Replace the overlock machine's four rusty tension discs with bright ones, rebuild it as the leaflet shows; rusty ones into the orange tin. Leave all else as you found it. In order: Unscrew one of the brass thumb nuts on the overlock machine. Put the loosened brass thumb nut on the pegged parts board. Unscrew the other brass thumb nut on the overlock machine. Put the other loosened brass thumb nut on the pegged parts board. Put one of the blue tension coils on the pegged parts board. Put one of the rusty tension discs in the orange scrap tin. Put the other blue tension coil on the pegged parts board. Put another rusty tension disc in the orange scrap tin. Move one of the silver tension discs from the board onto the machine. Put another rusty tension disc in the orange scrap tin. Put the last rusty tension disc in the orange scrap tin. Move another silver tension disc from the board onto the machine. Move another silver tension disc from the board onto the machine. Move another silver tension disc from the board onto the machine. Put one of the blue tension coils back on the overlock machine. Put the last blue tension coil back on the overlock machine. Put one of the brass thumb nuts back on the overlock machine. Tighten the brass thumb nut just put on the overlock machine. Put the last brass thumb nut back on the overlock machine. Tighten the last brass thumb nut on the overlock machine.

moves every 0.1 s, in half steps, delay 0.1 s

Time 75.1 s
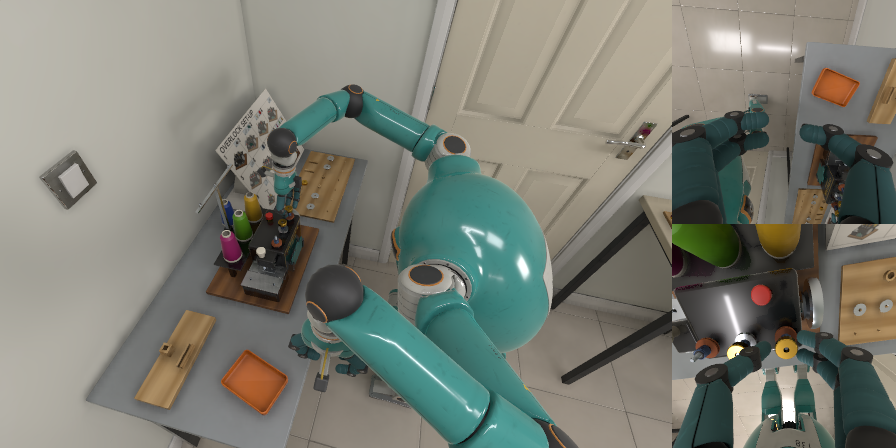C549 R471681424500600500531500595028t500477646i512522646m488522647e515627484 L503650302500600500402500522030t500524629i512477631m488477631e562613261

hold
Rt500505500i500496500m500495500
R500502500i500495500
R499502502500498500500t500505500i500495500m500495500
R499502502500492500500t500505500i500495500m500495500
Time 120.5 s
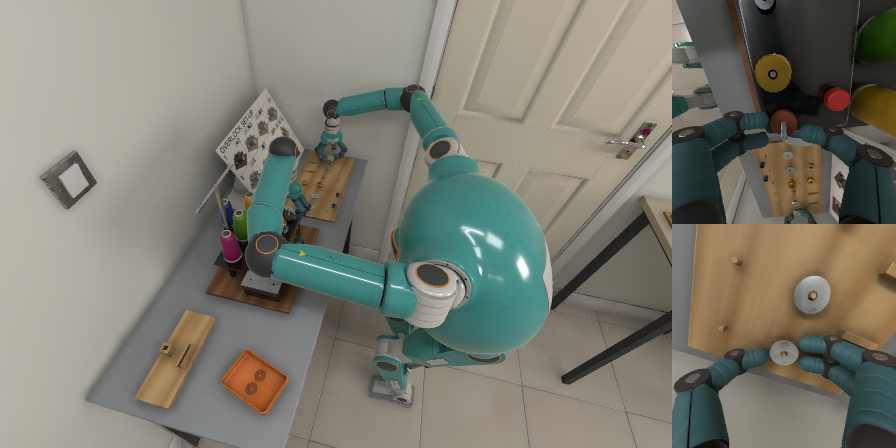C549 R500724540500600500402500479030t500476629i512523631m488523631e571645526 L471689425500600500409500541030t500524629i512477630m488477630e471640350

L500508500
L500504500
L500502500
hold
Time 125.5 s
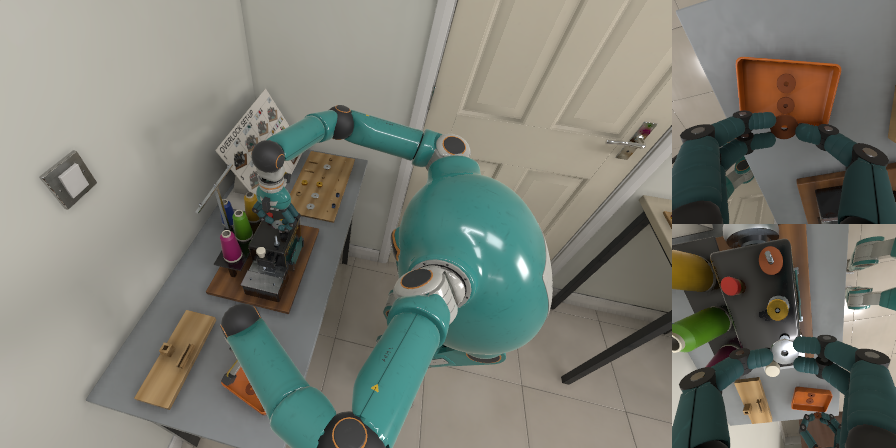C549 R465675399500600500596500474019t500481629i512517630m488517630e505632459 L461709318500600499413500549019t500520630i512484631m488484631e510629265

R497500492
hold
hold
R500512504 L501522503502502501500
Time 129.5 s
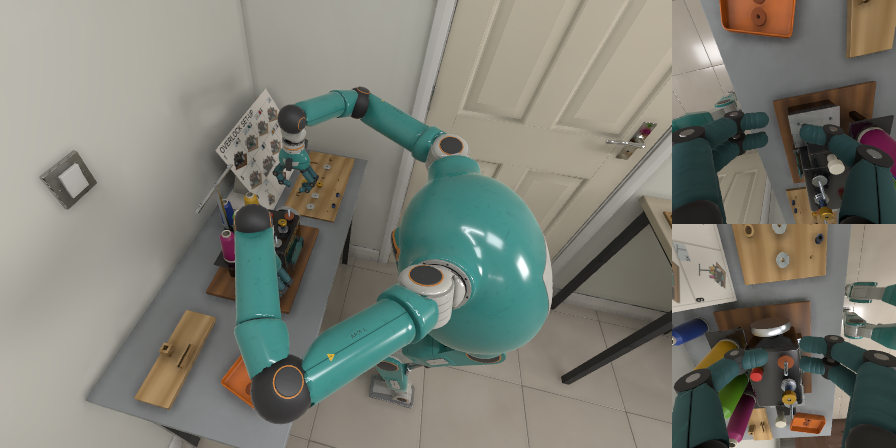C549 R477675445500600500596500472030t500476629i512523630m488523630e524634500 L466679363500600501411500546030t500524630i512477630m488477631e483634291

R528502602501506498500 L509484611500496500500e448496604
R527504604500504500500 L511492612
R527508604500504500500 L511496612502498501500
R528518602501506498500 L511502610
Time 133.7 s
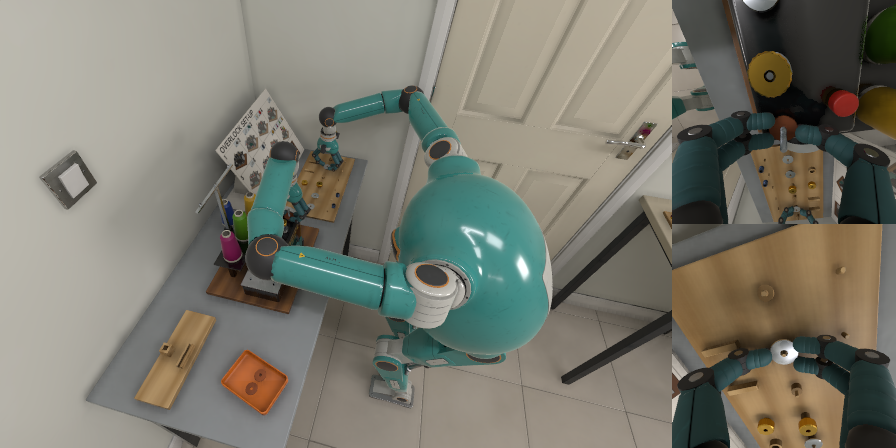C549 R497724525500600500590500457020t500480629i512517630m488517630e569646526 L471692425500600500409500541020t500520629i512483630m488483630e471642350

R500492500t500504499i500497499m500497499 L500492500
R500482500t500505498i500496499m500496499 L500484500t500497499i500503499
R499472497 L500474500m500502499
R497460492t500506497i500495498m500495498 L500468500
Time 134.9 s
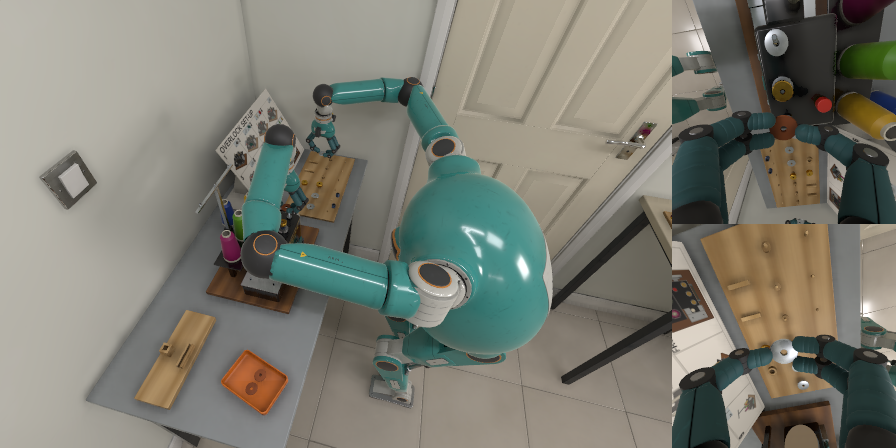C549 R492691506500600500591500458019t500480630i512516631m488516631e563637524 L470676413499600500409500542019t500520629i512484630m488483630e470633337

R476442417 L488500396501504498500e503504397
R475454410 L487502394
R474464406 L486500396500502500500
R474472403 L488500396498502499500
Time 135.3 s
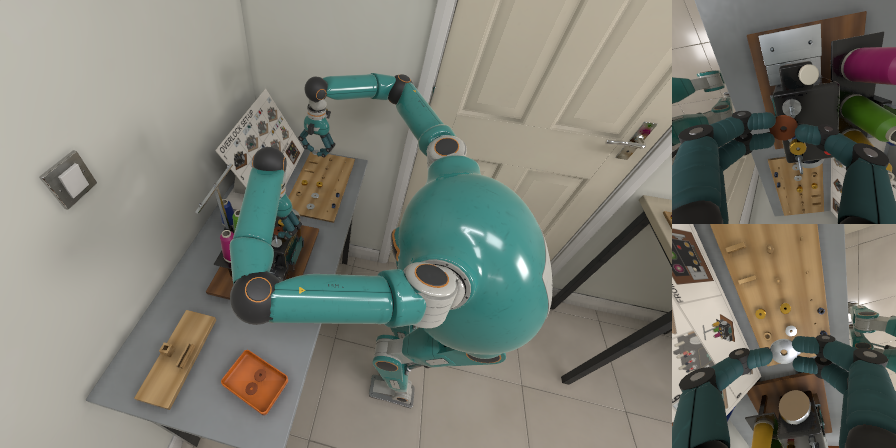C549 R487680490500600500591500458019t500480630i512516631m488516631e554634521 L467676393500600501410499543019t500520629i512484630m488483630e471633320

R472480402 L486500396498504499500
R473488400 L486504396
R473492400e433494454 L486508396498502499500
R473498400e434492448 L487514398
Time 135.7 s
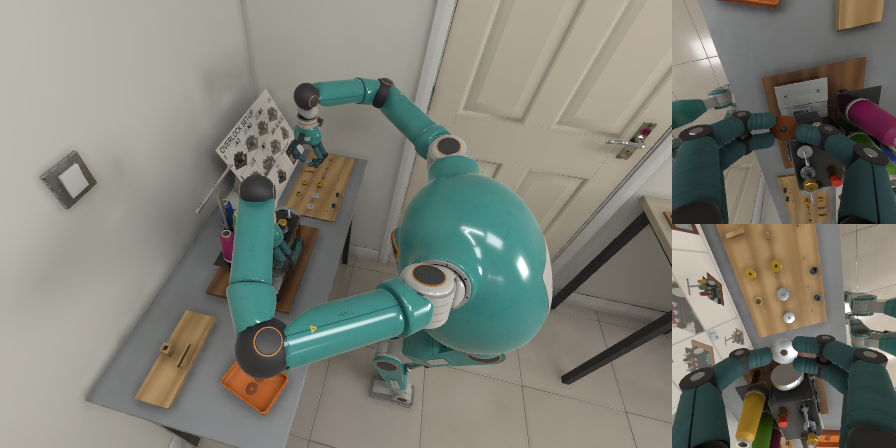C549 R481675466500600500591500458019t500480630i512516631m488516631e535634510 L464676367500600500411500545019t500520629i512484630m488483630e481633293

R471500399 L486522400500502500500
R473502400 L487532403500504500500
R473500400 L487540403
R472502402 L489546408497502501500
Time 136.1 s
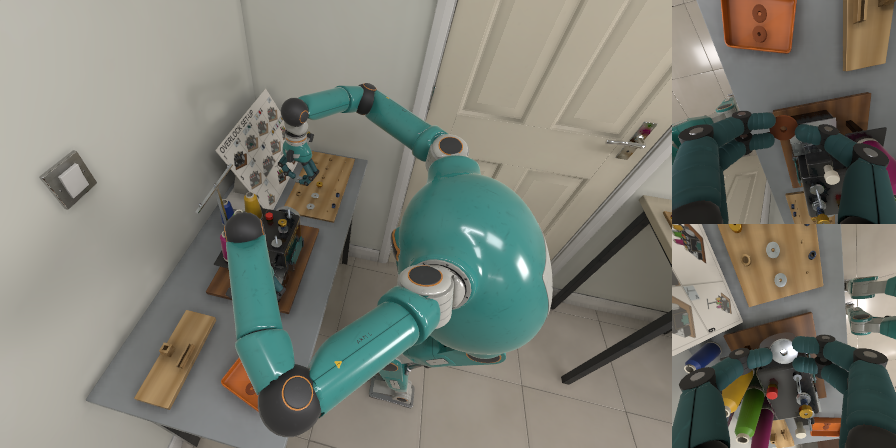C549 R476675446500600500591500458019t500480630i512516631m488516631e524634500 L462681348500600500412500547019t500520629i512484630m488483630e491633280

R474502407e452496430 L488554410497504501500
R480502426e465494443 L488562414
R487500449e479492461 L490566420500502500500
R493500477e491498482 L492566425500502500500
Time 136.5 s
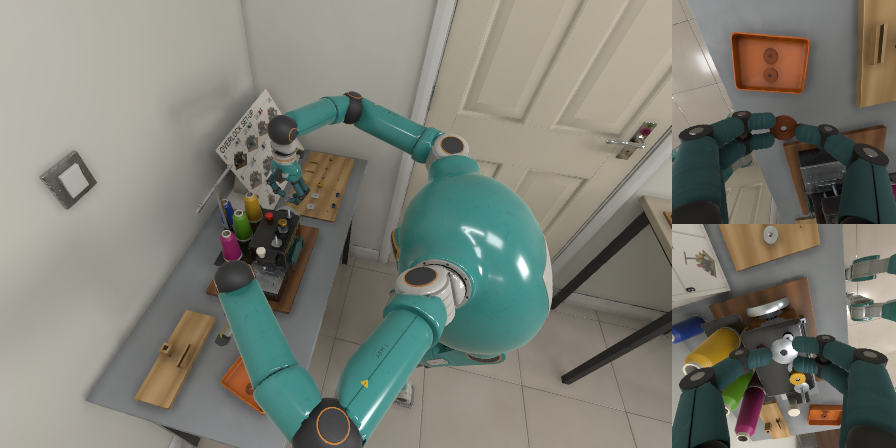C549 R470675425501600500591499458019t500480630i512516631m488516631e513633483 L459695326500600500413500549019t500520629i512484630m488483630e507630268

L491564431499502502500
L493552446499502502500
L494536462500502500500
L499518479
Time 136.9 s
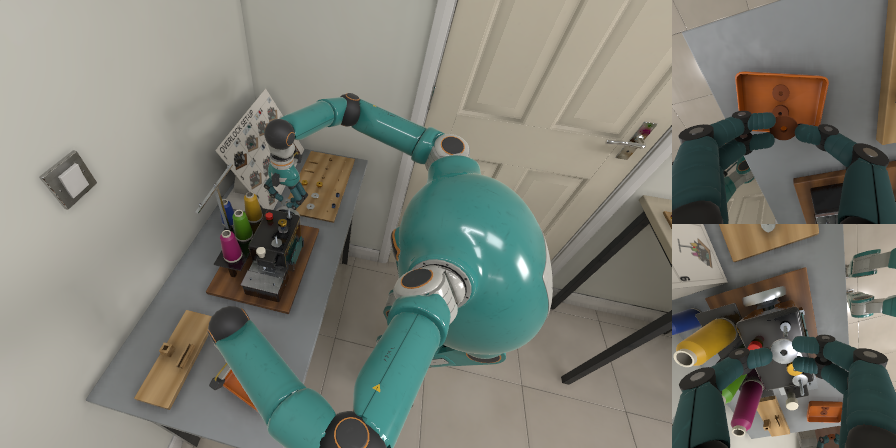C549 R470675424500600500591500458019t500480630i512516631m488516631e512633483 L457706314500600500414500550019t500520629i512484630m488483630e511629265

R500502500
hold
L499500502
L499502502
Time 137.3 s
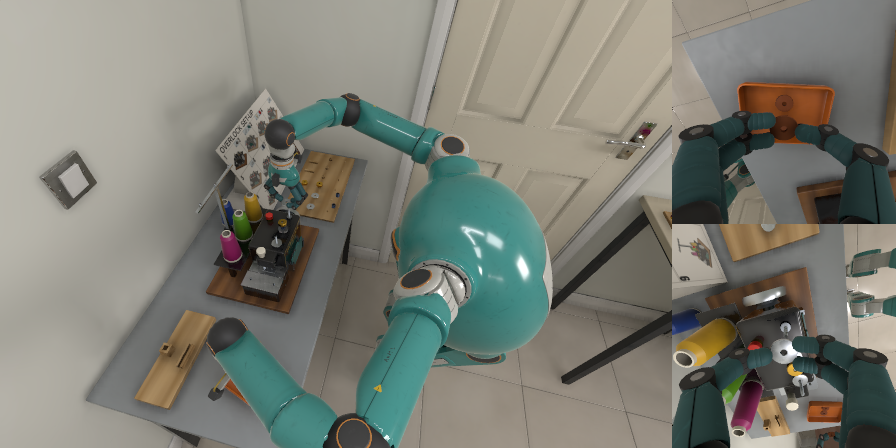C549 R470675424500600500591500458019t500480630i512516631m488516631e512633483 L457709311500600500414500551019t500520629i512484630m488483630e512629265

R504510502 L498512499
R507522503500498500500 L498524499
R505528504 L498540499
R503528504 L498552499500498500500
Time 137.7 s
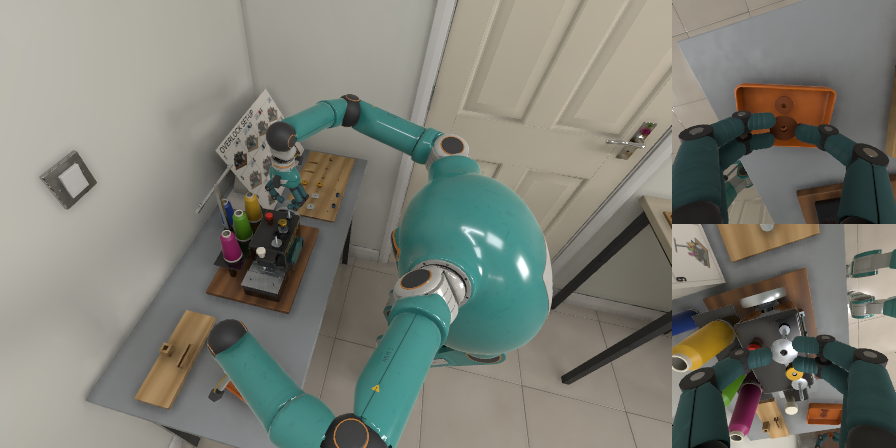C549 R471678424500600500591500459019t500480630i512516631m488516631e513635484 L457712311500600500414500551019t500520629i512484630m488483630e510630265

R502526501 L498554499
R500520500 L500546500
R501522498 L500534500
R501528498 L501522498
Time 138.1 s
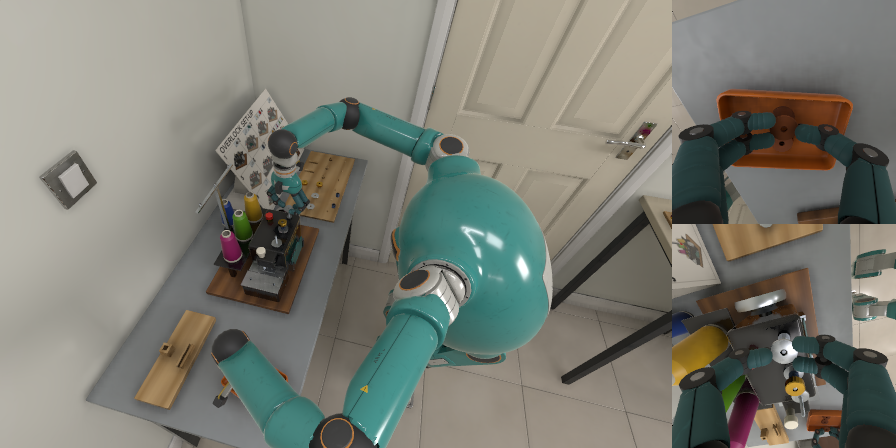C549 R471684424500600500591500459019t500480630i512516631m488516631e513638485 L457723311501600500413501550019t500520629i512484630m488483630e507635266

R500530500 L500514500
R500528500 L500508500499500502500
R500520500499500502500 L500504500
R500510500
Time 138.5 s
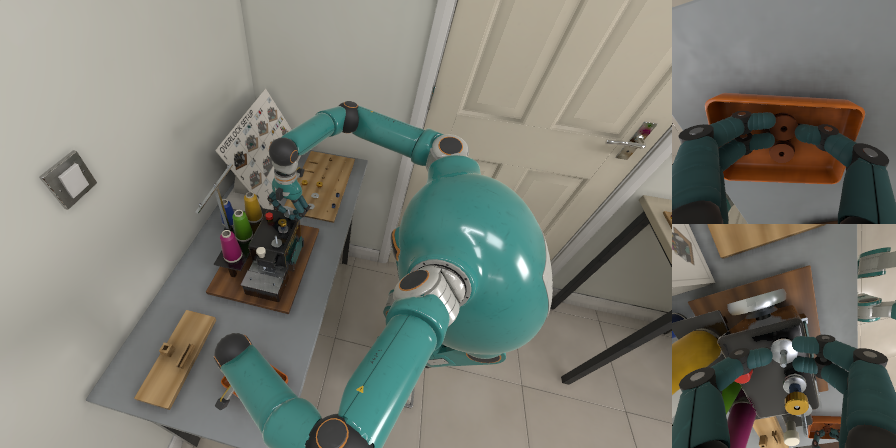C549 R471690424500600500591500459019t500480630i512516631m488516631e513642485 L457726311500600500413500550019t500520629i512484630m488483630e507635266

hold
hold
hold
Rt500504498i500497499m500497499 Lt500499500i500502499m500501500
Rt500501500i500499500m500499500 Lt500499500i500501500m500501500
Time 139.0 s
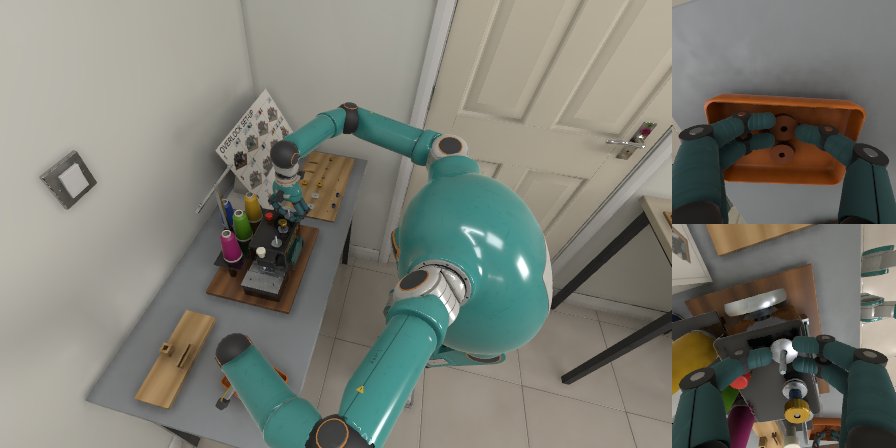C549 R471691424500600500591500459019t500480630i512516631m488516631e513642486 L457726311500600500413500550019t500520629i512484630m488483630e507635266

R500500500t500498500i500502500m500502500 Lt500502500i500498500m500498500
R500500500500498500500t500497500i500503500m500503500 L500498500500498500500t500503500i500497500m500497500
R500494500t500495500i500505500m500505500 L500492500t500505500i500495500m500495500
R502484501i500506500m500506500 L500482500t500508500i500490500m500491500
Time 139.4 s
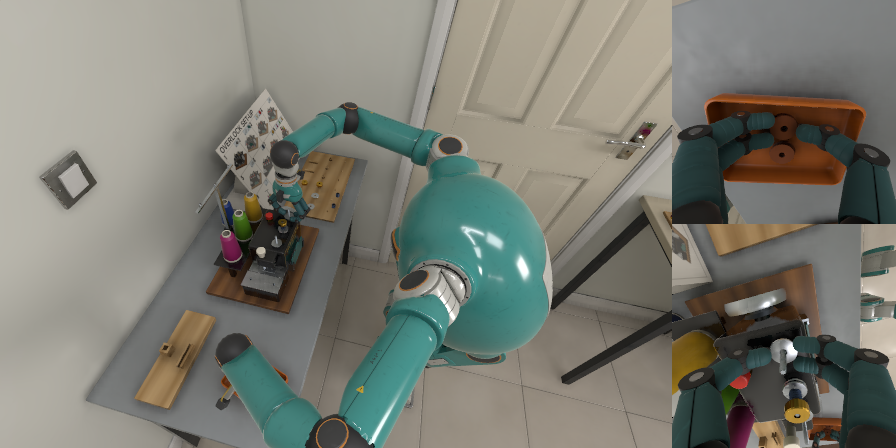C549 R471691424500600500591500459022t500478630i512517631m488517631e513642486 L457726311500600500413500549022t500521630i512482630m488482630e507635266

R500468500t500499500 L500468500t500511501i500486501m500487501
R500454500t500500499 L500454500
R500442500t500501499e501462494 L500442500i500493501m500493501
R502438505 L502432501m500497501
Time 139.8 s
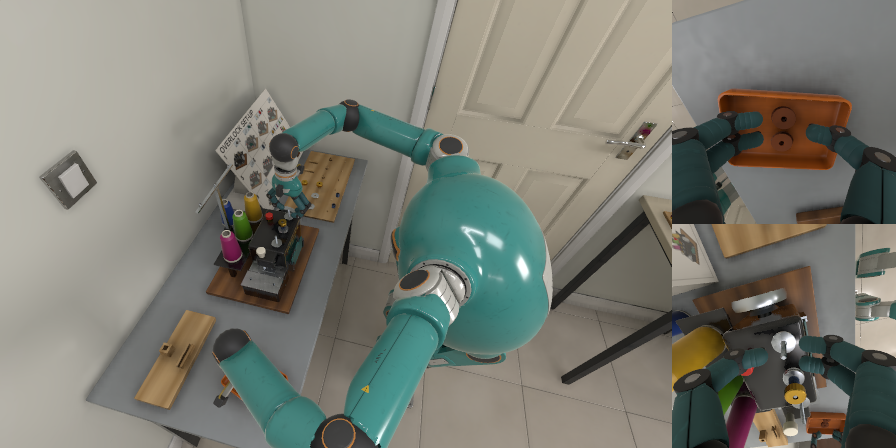C549 R471684424500600500591500459030t500475630i512523631m488523631e513639485 L457719311499600500413500549045t500532630i512470631m488470631e509632265

R509454531 L500418500
R518476564501498498500 L500408500
R524492585500494500500 L499408502
R528502594500492500500 L502414501
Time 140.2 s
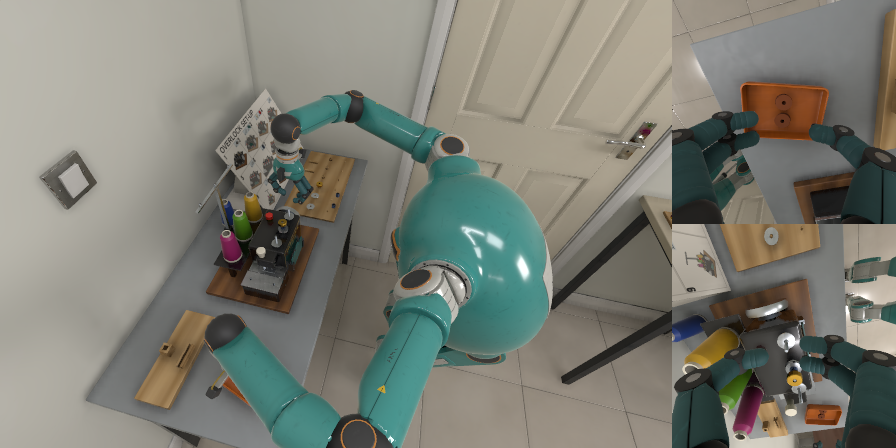C549 R473674431500600500592500460030t500476629i512523631m488523631e517633490 L457702311499600500413500549049t500534631i512467632m488467632e513627265

R528512594501492498500 L502434501501500498500
R526518593501492498500e559506562 L500454500
R525532590500494500500e563510559 L498476499
R524546583500494500500e560516551
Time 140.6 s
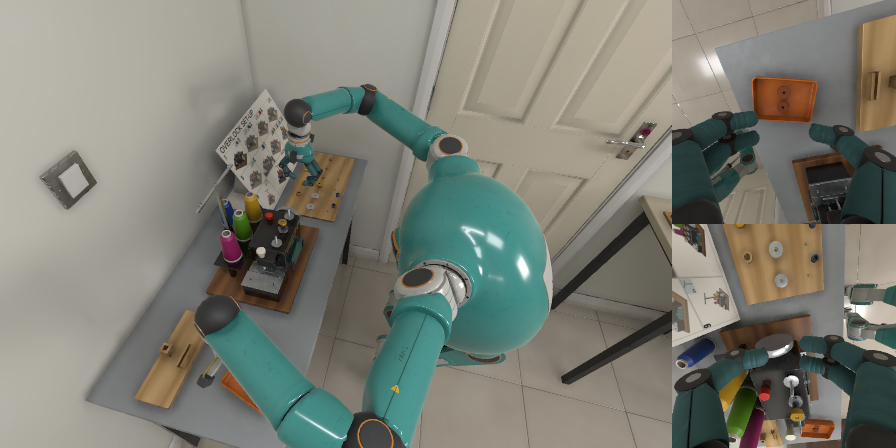C549 R479677454499600500594500466030t500476629i512523631m488523631e532636508 L457686311500600500413500549050t500534631i512467632m488467632e515624264

R522560575501492498500
R519568567500492500500
R518580560500492500500
R515582552500492500500
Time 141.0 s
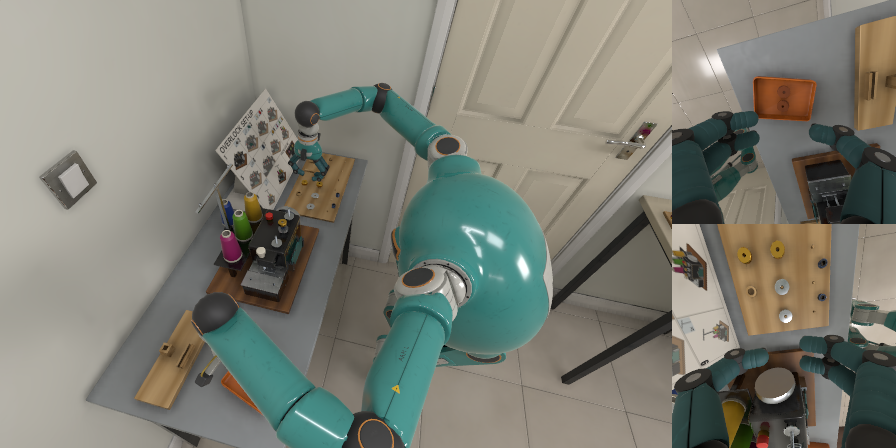C549 R483689469500600499596500471030t500476629i512523631m488523631e541640515 L457686311500600500413500549050t500534631i512467632m488467632e515624264

R514582545500494500500
R511578541502494501500
R508562530502494501500
R506544520500494500500
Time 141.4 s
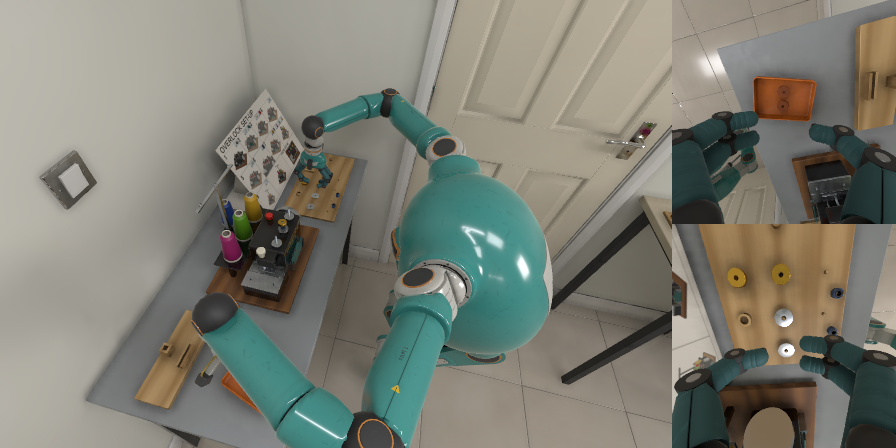C549 R486708480500600500597500477030t500476629i512523631m488523631e550648520 L457686311500600500413500549050t500534631i512467632m488467632e515624264

R504522511
R501506503
hold
hold
R501514498
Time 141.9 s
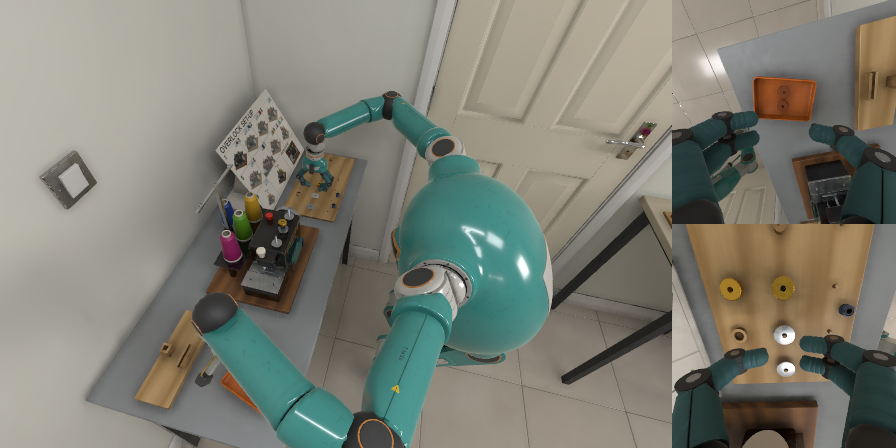C549 R487712482500600500598500478030t500476629i512523631m488523631e551649520 L457686311500600500413500549050t500534631i512467632m488467632e515624264

R501528498
R500538500
R499540502e496510498
R502534501
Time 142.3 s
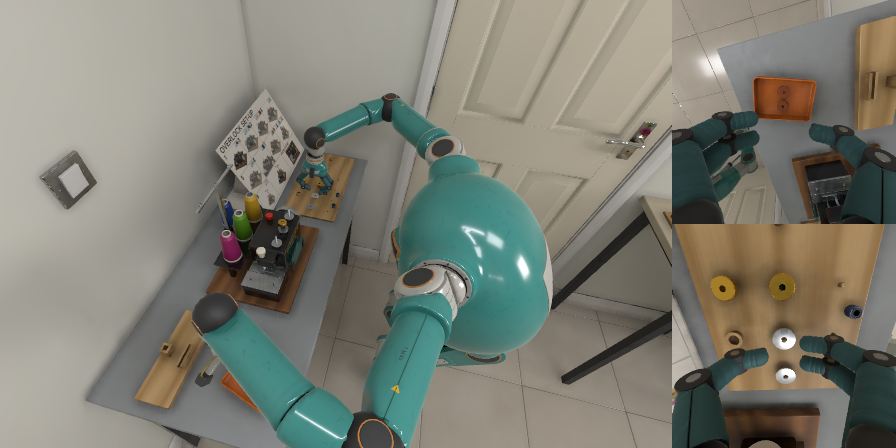C549 R487719481500600500598500478030t500476629i512523631m488523631e550652520 L457686311500600500413500549050t500534631i512467632m488467632e515624264

R500522500
R500516500
R500510500
hold
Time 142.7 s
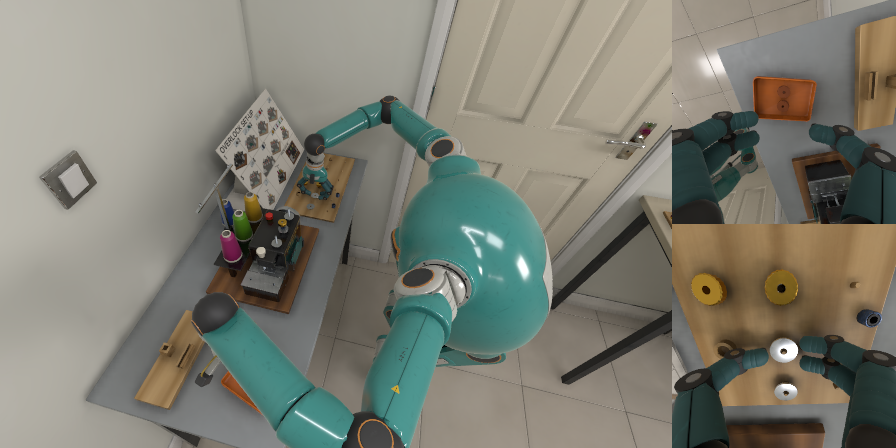C549 R487724482500600500598500478030t500476629i512523631m488523631e550653520 L457686311500600500413500549050t500534631i512467632m488467632e515624264

R500500500501502498500
hold
R500500500500500500500
Rt500504500i500495499m500495499
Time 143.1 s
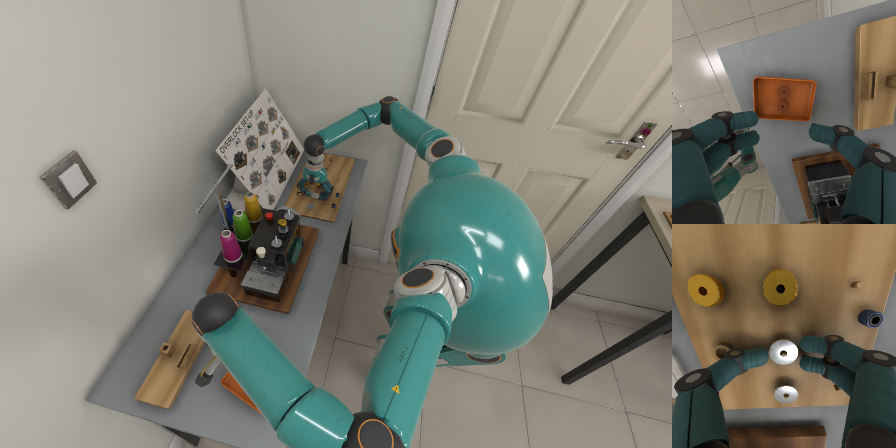C549 R487724482500600500597500478030t500476629i512523631m488523631e550653520 L457686311500600500413500549050t500534631i512467632m488467632e515624264

Rt500505500i500494499
Rm500495499
Rt500498500i500495500m500495500
Ri500500501m500495500
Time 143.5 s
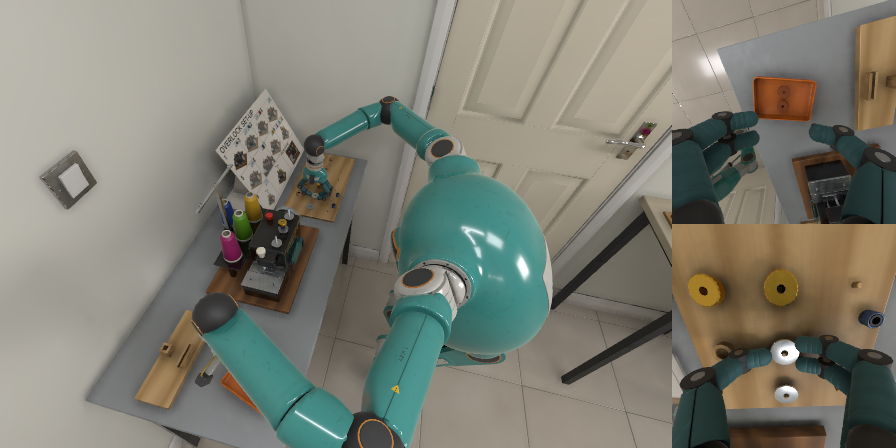C549 R487724482500600500597500478022t500479630i512518631m488518630e550653520 L457686311500600500413500549050t500534631i512467632m488467632e515624264

Rt500499500i500499500m500501500
Rt500503499i500499499m500500499
R500500500500498500500t500504498i500498498
Rt500504499i500497499m500497500
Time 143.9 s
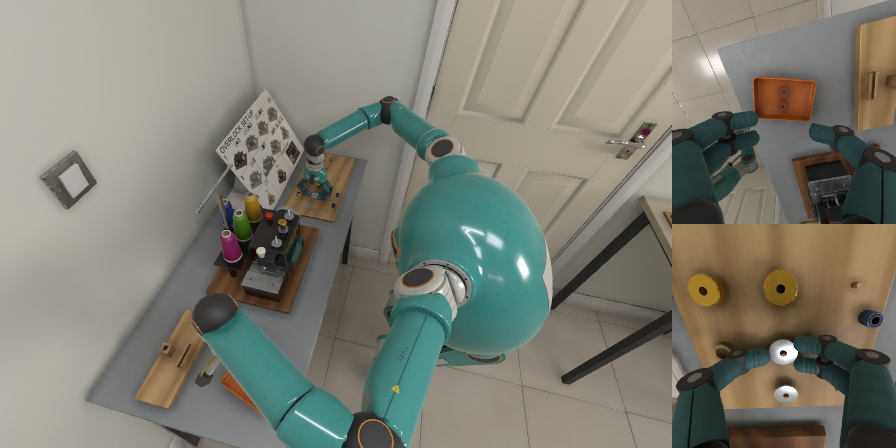C549 R487724482500600500598500478021t500479629i512517630m488517630e550653520 L457686311500600500413500549050t500534631i512467632m488467632e515624264

Rm500497499
R500500500
R500498500t500503499i500497499
R500492500
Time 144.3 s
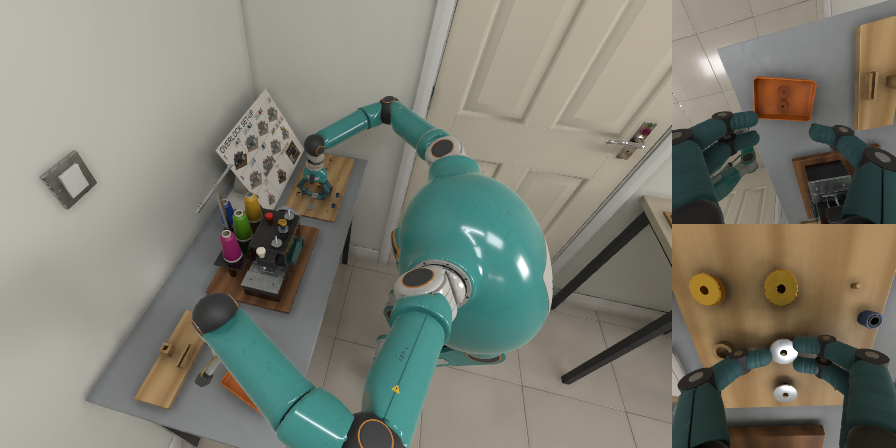C549 R487724482500600500598500479020t500479629i512516630m488516630e550653520 L457686311500600500413500549050t500534631i512467632m488467632e515624264

R500482500t500504499
R498474499m500497499
R496460494
R496444485
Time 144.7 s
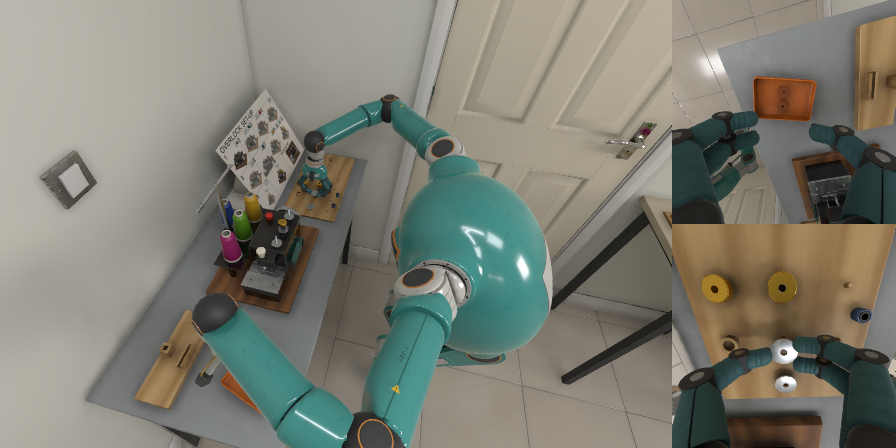C549 R487718481500600500598500479019t500480630i512516630m488516630e550651520 L457686311500600500413500549050t500534631i512467632m488467632e515624264

R491426467
R486414451
R482406440
R483408439e455466474
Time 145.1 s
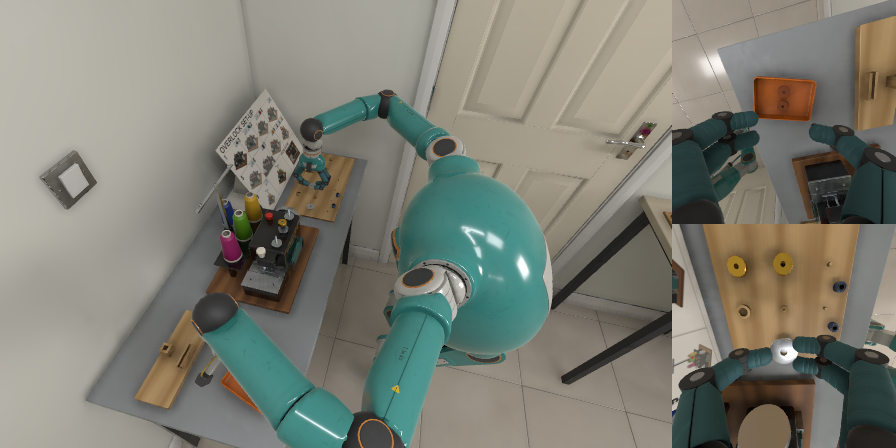C549 R484699471500600500598500479019t500480630i512516630m488516630e544645517 L457686311500600500413500549050t500534631i512467632m488467632e515624264

R481416433e451462468
R478422425
R475434414
R474450406500502500500
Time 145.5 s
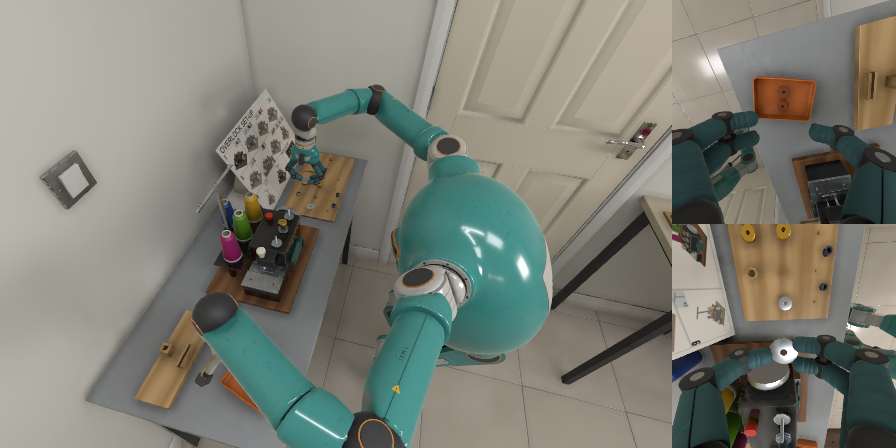C549 R480683455500600500598500479019t500480630i512516630m488516630e531638507 L457686311500600500413500549050t500534631i512467632m488467632e515624264

R473460400
R472470398
R471482395e441484420
R470490392e444484413
